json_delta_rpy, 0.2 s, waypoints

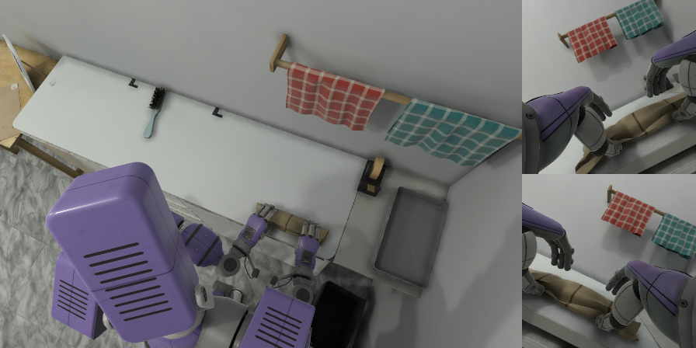R 371 -151 833, 66 21 -72, 74 -1 67, 50, tips 15 14 124, 21 79 125, 4 79 125, -13 80 122. L 371 -33 833, 65 -23 -72, -74 1 -67, 50, tips 15 -15 124, 21 -79 125, 4 -80 125, -13 -80 122. Base. Camera 144 -190 1965, 30 21 -93, 39 -92 -8

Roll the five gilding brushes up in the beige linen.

{"right": {"position": {"x": 5.0, "y": 0.3, "z": 1.5}, "thumb": {"thumb_x": 0.0, "thumb_y": -0.2, "thumb_z": 0.0}, "index": {"index_x": 0.0, "index_y": 0.1, "index_z": 0.0}, "middle": {"middle_x": 0.0, "middle_y": 0.1, "middle_z": 0.0}, "ring": {"ring_x": 0.0, "ring_y": 0.2, "ring_z": 0.0}}, "left": {"position": {"x": 6.2, "y": 0.3, "z": 1.3}, "thumb": {"thumb_x": 0.0, "thumb_y": 0.1, "thumb_z": 0.0}, "index": {"index_x": 0.0, "index_y": -0.1, "index_z": 0.0}, "middle": {"middle_x": 0.0, "middle_y": -0.1, "middle_z": 0.0}, "ring": {"ring_x": -0.1, "ring_y": -0.2, "ring_z": 0.0}}}
